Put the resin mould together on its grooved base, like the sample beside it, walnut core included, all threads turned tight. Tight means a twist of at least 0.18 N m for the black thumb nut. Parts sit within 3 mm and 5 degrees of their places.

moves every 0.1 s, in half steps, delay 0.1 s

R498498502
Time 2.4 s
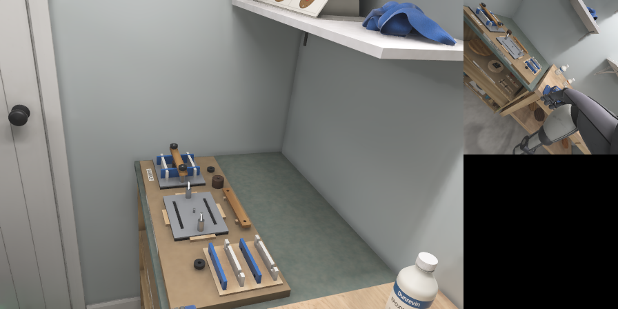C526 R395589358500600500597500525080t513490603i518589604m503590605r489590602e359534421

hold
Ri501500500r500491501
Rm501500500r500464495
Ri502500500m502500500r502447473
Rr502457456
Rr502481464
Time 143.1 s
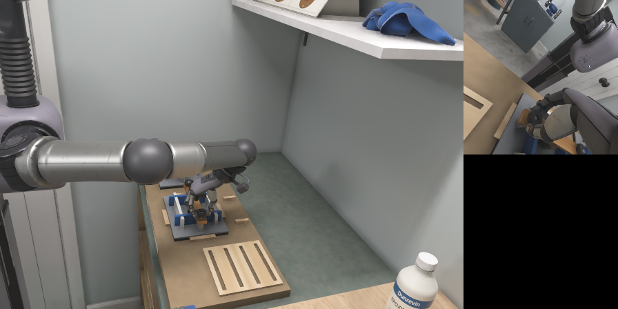C526 R493643451501600499401501516020t512521605i520554606m506554605r492536547e466582397

R500500500502658502500
R500502500502658500500
R500502500502656500500t504514496m499495498e428496394
R498500500504590500500t502506499i499496499m500497499
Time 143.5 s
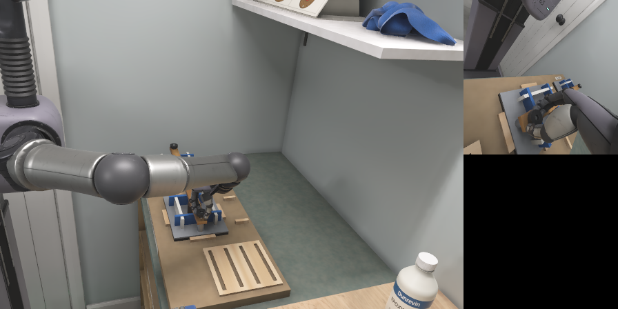C526 R493643451501600498451502587020t512522605i520555606m506555605r492536547e456580379

R498500500504494502500t500499500i500499500m500499500
R500500502502412502500t500497500i500501500m501501500
R500502502500370500500t500496500i500502500m500502500
R500500502502356500500t500495500i500503500m500503500
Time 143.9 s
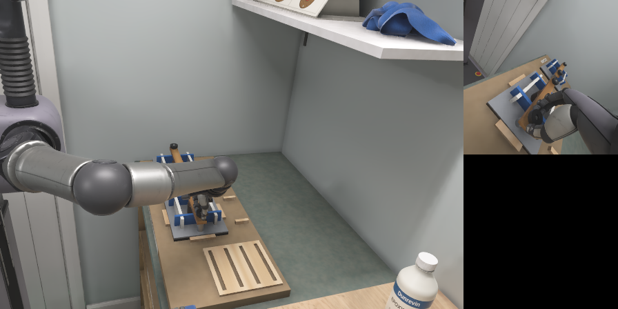C526 R493643450500600499450501587024t511520605i520557606m505556605r492536547e459581383

R498498502502352502500t501496500i500506499m500506500r500499503
R498496502502352502500t501498500i499506499m500506500r500499504
R496496504500352502500t501500500i500503499m500503500r500500505
R496498502500352500500r500499505
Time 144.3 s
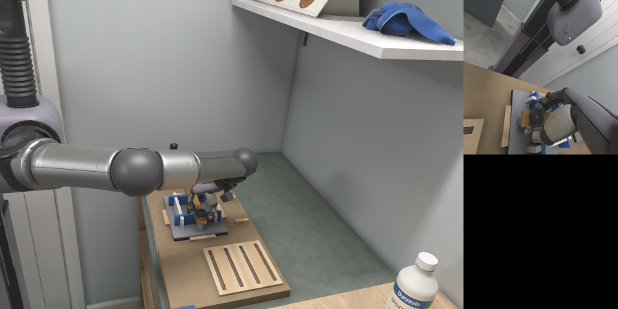C526 R493644450501600500402501520034t512516605i520563605m505563605r492535550e467582400

R496498502498352500500i500499500m500499500r500499504
R498498502498352500500r500499503e499452572
R498496502498352500500e488430563
R498496500498352500500r500500501
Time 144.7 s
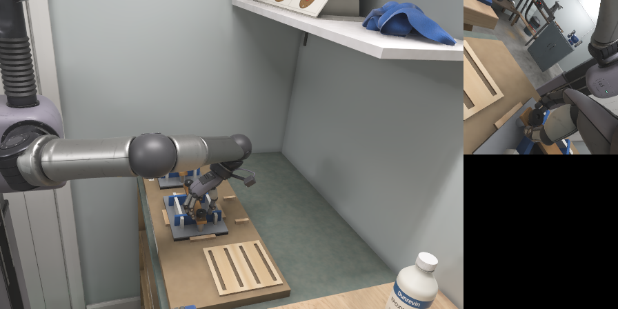C526 R493644451500600501420501440033t512516605i520562605m505562605r492534555e468576413

R496496498498352500500
R498498498500352500500
R498498498500352500500
R498498500500352500500
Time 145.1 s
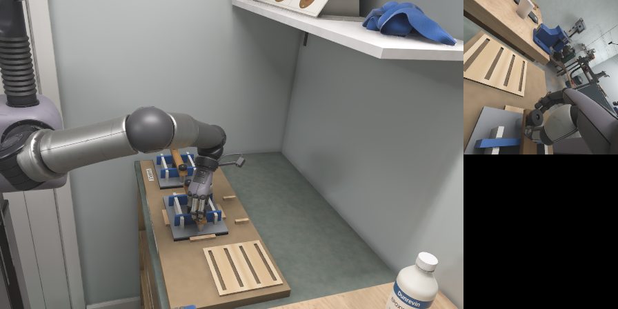C526 R493644450500600500493500400033t512516605i520562605m505562605r492534555e465568412

R498498502498352500500
R498496502498352500500
R498498502498352500500
R496498502500352500500
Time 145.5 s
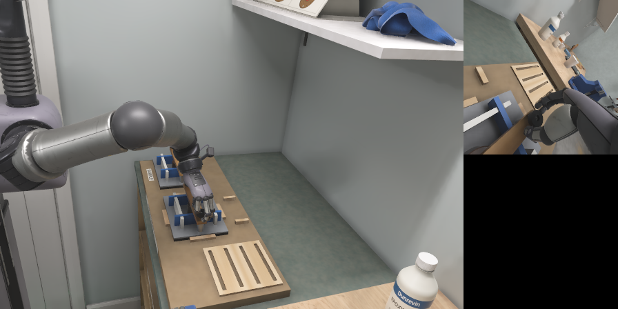C526 R493643450500600500570500429033t512516605i520562605m505562605r492534555e460564400

R496498502500352500500t500502500i500499500m500498500
R496496502500352498500t500505500i500496500m500495500
R498496502500354498500t500505500i500496500e441546381
R498496502500386496500t500505500i500496500m500495500
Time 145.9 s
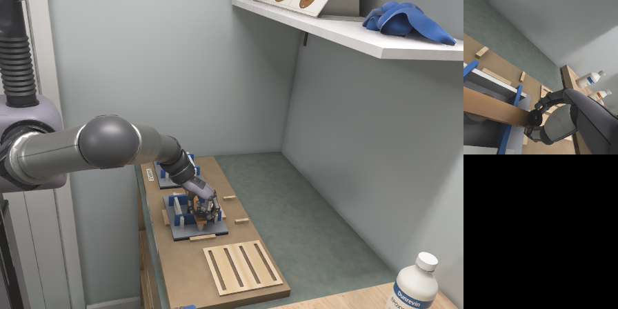C526 R493643450499600500600501505028t512519605i520560605m505559605r492534555e451568380

R500498502502432496500t500499500i500496500m500495500
Rt500499500i500496500m500495500
Rt500505499i500499500m500499499
Rt501512497i500498499m500499498r500500498
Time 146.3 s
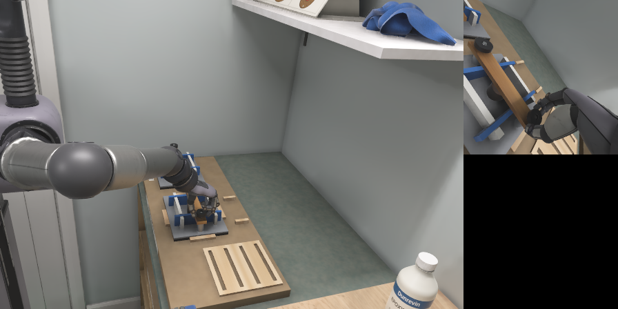C526 R493643450501600500590499544024t513519605i520557605m505554606r492534555e448572374

Rt501517496i499496499m500497498
R498498502498514500500i499495498m500495498r500500497
R498500502498556502500i499493498m500493498
R498500502498600502500r500500498
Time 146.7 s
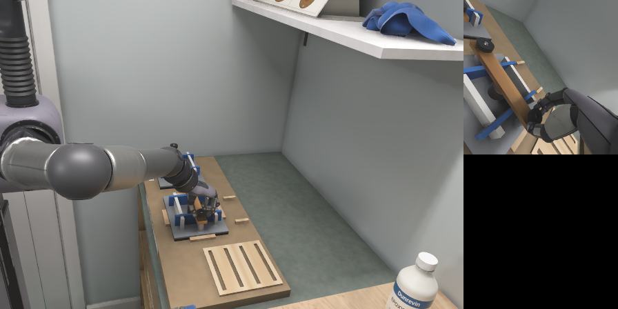C526 R493643450500600500592500540021t513523604i520558605m505556605r492534553e449570375

R498500502500634500500t501512497r500500498
R498500502500648498500r500500498e558468625
R498500502500654498500
R498500502500656498500t502514496r500500498
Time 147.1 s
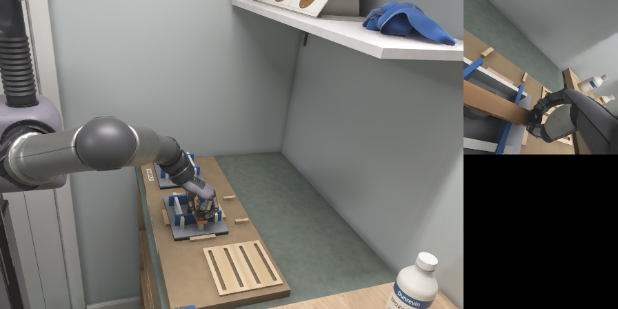C526 R493643450499600500595501469021t512523604i520557605m506555605r492534550e458565394

R498500502500656498500
R498500502498656498500
R498500502498654500500t503514496m499495498r500501499
R498500502498654500500
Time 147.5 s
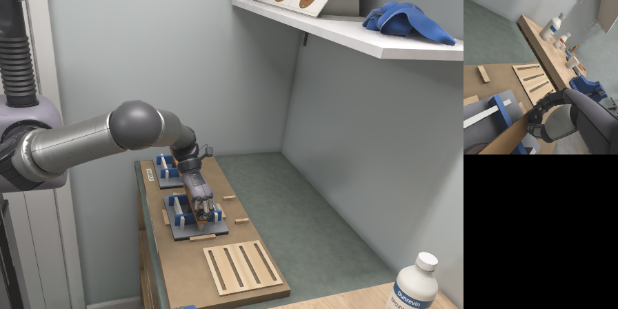C526 R493643450500600500535500406021t511522604i520556605m506555605r492534549e464567410

R498500502500654500500
R498500502500656500500t504515496r500501499
R498500500500656500500
R500500500500656500500
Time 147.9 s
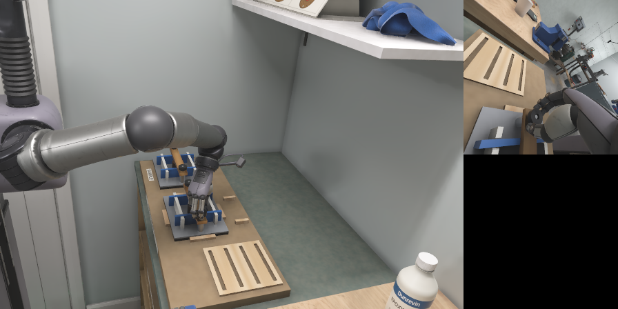C526 R493644451500600500449500414021t512522604i520557605m505555605r492535548e467573415

R500500500500654500500
R500500500500654500500
R500500500500656500500
R498500498500656500500e478514394
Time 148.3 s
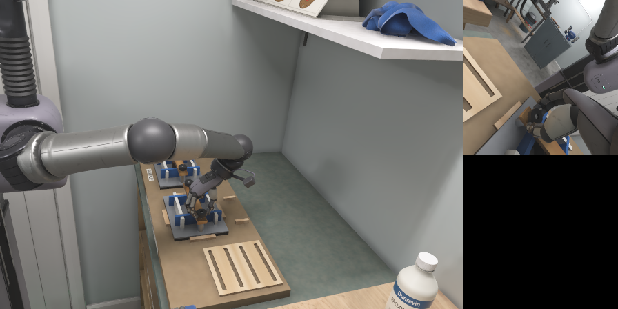C526 R493644451501600500401501484021t512522604i520557605m505555605r492536547e467576407

R498500498500656500500
R498498498502656500500
R498500498502656500500
R498500500502656500500
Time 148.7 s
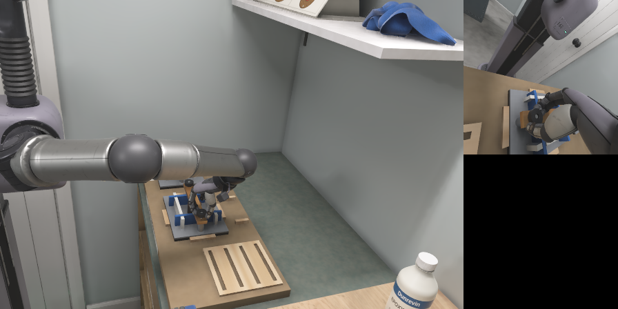C526 R494644451501600499426501567021t512523604i520557605m505556605r492536547e460576388

R498500500502656500500
R496498500504634500500t502509498i499495499m500495499e436468434
R496498502504548500500t500502500i500498500m500499500
R496500502502452500500t499499500i500501500m500501500
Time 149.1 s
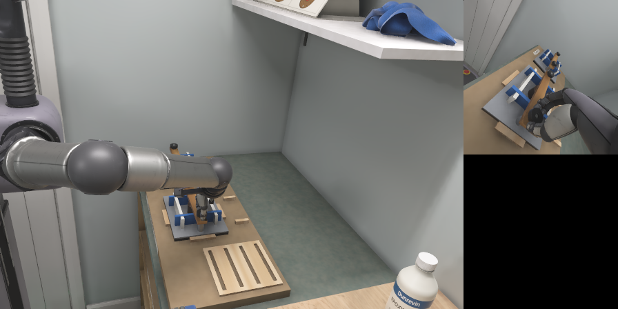C526 R494644450500600499499501600021t513523604i520558605m505556605r492536547e451572377

R498500504500384498500t500498500i500502500m500502500
R498500504502354500500t500497500i500503500m500503500
R496498504502346502500t500496500i500503500m500504500
R494498505502344502500
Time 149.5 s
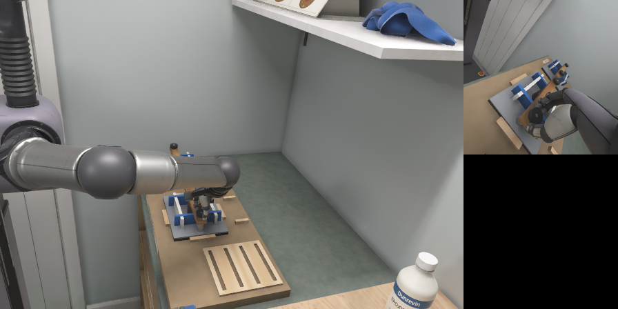C526 R494644450501600499444501583027t512520605i520561605m505559605r492536547e460577387

R494496503502344502500t500497500i500501500r500499502
R496496502500344500500i500499500r500499504
R496496502500344500500i500499500r500498505
R496498500498344500500m501501500r500499505
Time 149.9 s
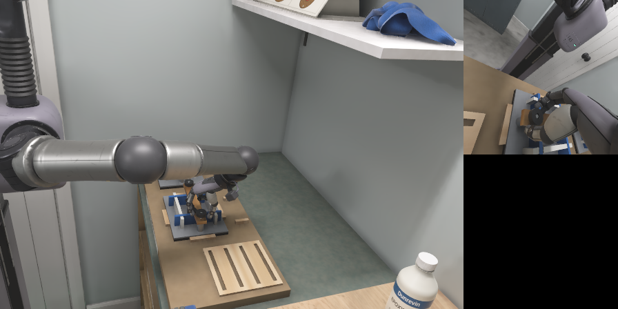C526 R493644451501600500400501508032t512517605i520562605m505561605r492535550e467579404

R496498500498344500500r500500504
R496498500498346500500i500501500r500500503e495462553
R498496500498346500500
R498496500498346500500
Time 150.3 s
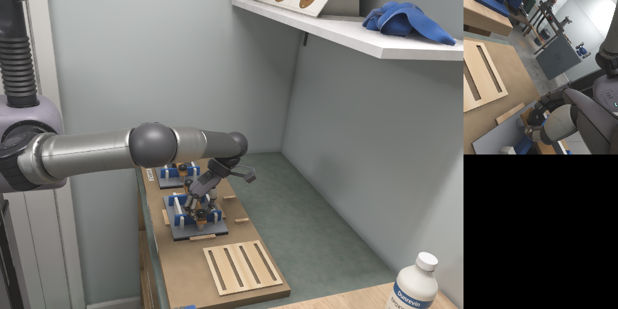C526 R493644451501600501431501427032t512517605i520562605m506562605r492534555e467574414

R498498500498344500500
R498498500498344500500
R498498500498344500500
R498496500500346500500
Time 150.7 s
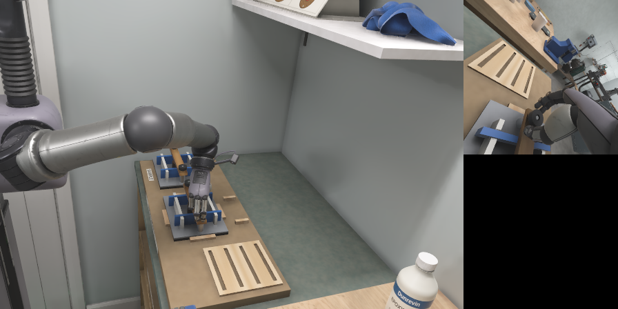C526 R493644450500600500513500401033t512517605i520562605m506562605r492534555e464567410

R498496500500346500500
R496498502500346500500
R496498502498344500500
R496498502498344500500t500505500i500495500m500495500
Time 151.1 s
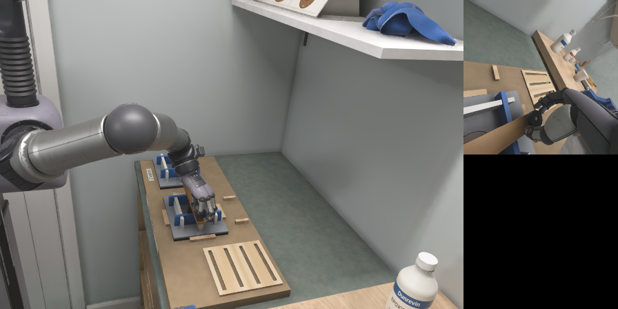C526 R493644450500600501585501448033t512517605i520562605m506562605r492534555e458565394

R498498502500344498500
R498498502500356498500t500505500i500495500m500495500e441548385
R498496502502398496500t500499500i500495500m500495500
Ri500497500m500495500
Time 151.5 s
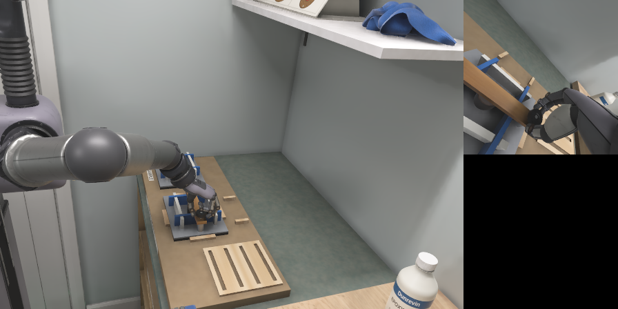C526 R493644450499600500595501530024t513521605i520558605m506557605r492534555e449571375

R500498504t500505499i499498499m500499499
Rt501512498i499496499m500497498r500500498
Rt501516496i499494498m499495497
Rr500500497
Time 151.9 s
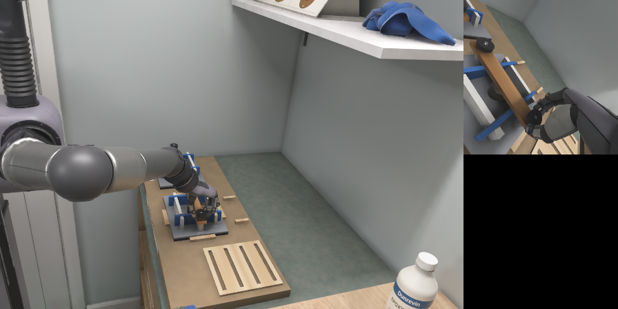C526 R493643450500600500590499544022t512522605i520557605m506556605r492534554e448572373

Rt502514496i499492498m500493498
R498498502498528500500r500500498
R498500502498574502500r500500498
R498500502498616502500r500500498
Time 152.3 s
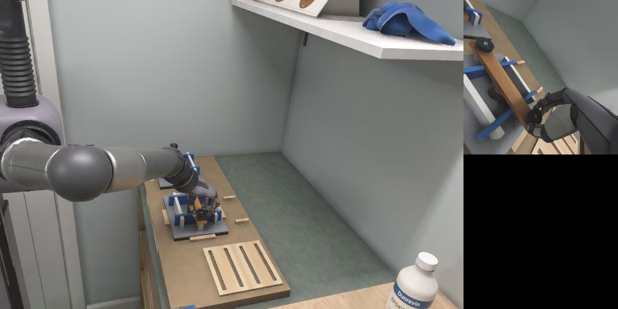C526 R493643450500600500593500537021t512523604i520556605m506556605r492534552e450571376

R498500502500642500500
R498500502500652498500r500500498e558472629
R498500502500656496500
R498500502498656498500
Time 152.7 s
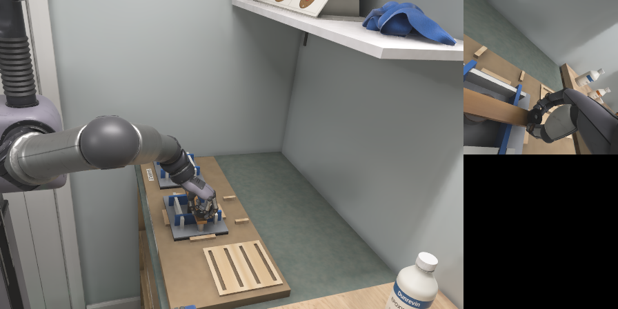C526 R493644450499600501592501461021t511522604i520556605m506555605r492534549e459565395

R498500502498656498500t503515496i499494498r500501499
R498500502498656500500
R498500504498656500500
R498500502500656502500t504515496r500501499
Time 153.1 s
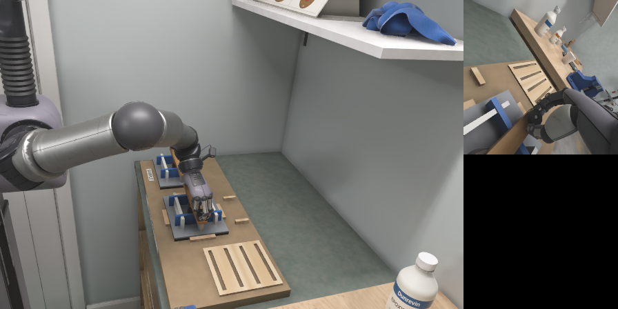C526 R493644450501600500527500404021t511522604i520555605m506555605r492535548e465568411

R498500502500656502500
R500500502500656500500
R500500502500658500500
R500500500500658500500
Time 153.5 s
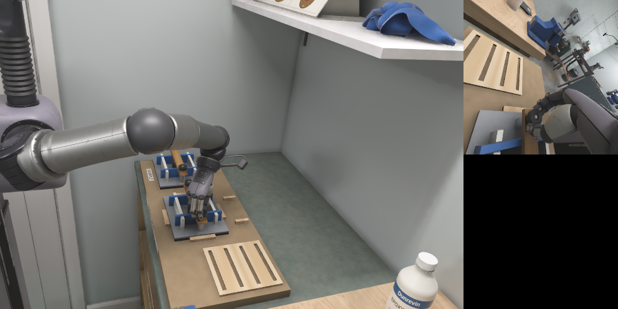C526 R493644451501600500443501418021t512522604i520556605m506555605r492535547e467573414

R500500500500658502500
R500500500500656502500
R500500498502656502500
R500500498502658500500e473514388
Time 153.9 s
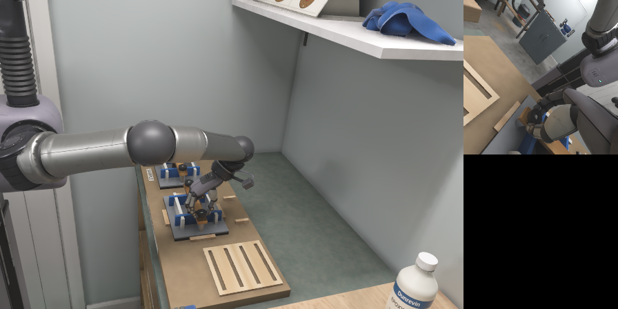C526 R493644451501600500400501493021t512522604i520556605m506555605r492535547e467576405

R500500498502658500500
R500498498502658500500
R500500498502658502500
R498500498502658500500
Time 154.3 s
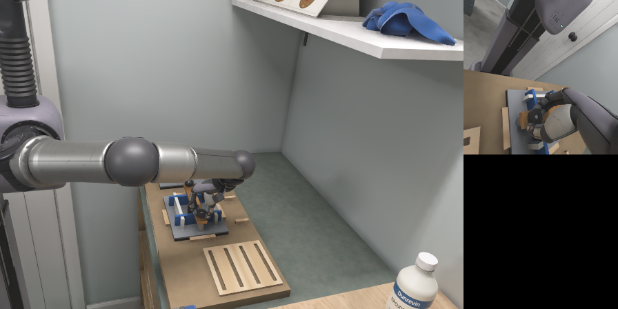C526 R494644451501600499432501573021t512522604i520556605m506555605r492535547e459576386

R498500498502658500500
R496498500504604500500t502507498i499496499m500497499e451480446
R496498500504508500500t500499500i500499500m500499500
R498500502502420500500t500498500i500501500m500501500
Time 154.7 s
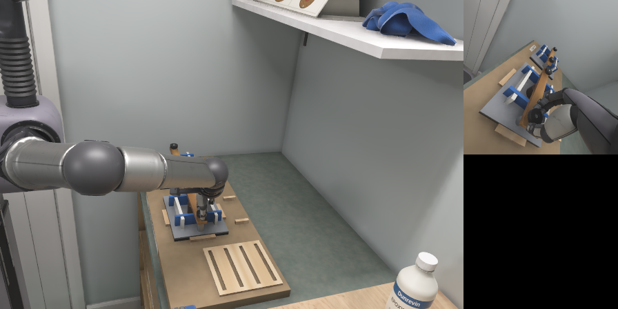C526 R493644450500600499500501600022t512522604i520556605m506556605r492536547e451573376

R500500502500368500500t500497500i500503500m500502500
R498500502502350502500t500496500i500503500m500504500
R496498502502344502500t500496500i500503500
R494496503502344502500m500503500
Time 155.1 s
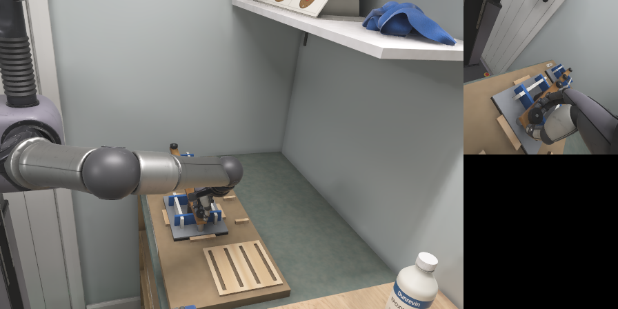C526 R494644450501600499436501577029t512518604i520560605m506559605r492535547e461578388

R496496504500344502500i500501500r500500501
R496496502500344502500r500499504
R496498502498344502500t501500500m500501500
R496498500500346500500r500499505
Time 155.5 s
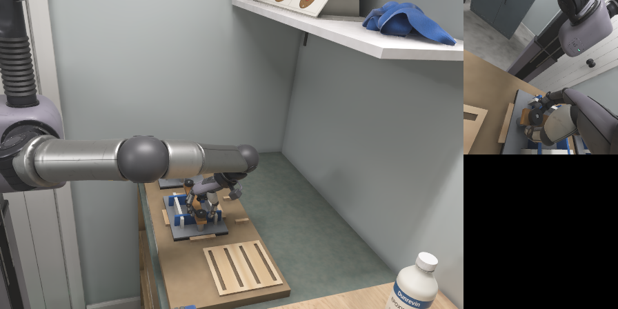C526 R493644451501600500400501499032t512516604i520562605m506561605r492535550e468579406

R496498500498346500500r500499504e500470562
R498496500500346500500r500499504
R498496500498344500500
R498496500498344500500
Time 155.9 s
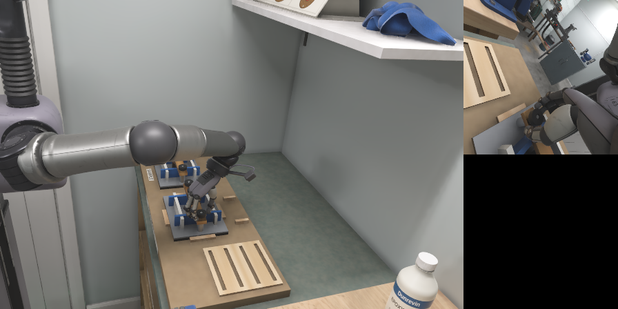C526 R493644451501600501438501422033t513517604i520562605m506562605r492533555e467574414

R498498500498344500500
R498498500498346500500
R498498500500346500500
R498496500500346500500
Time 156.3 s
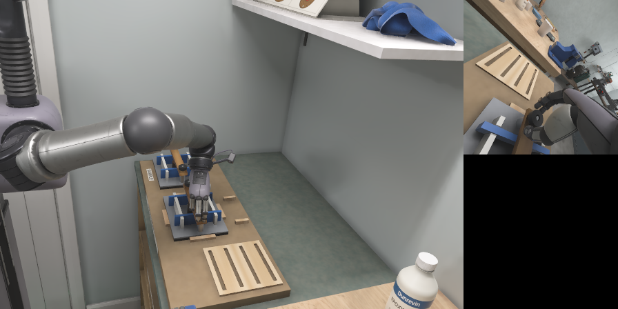C526 R493644450500600500522500402033t513517604i520562605m506562605r492533555e464568408

R498498500500344500500
R496498502500344500500
R496498502498344498500
R496498502500346498500t500504500i499495500m500495500
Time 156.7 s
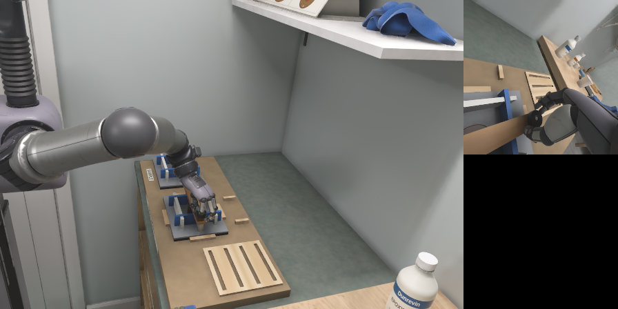C526 R493644450499600501590501456033t513517604i520562605m506562605r492533555e458566391

R496498502500344498500
R498496502500370498500t500504500i500495500m500495500
R500496504500418496500t500504500i500495500m500495500
Ri501500500m500495500
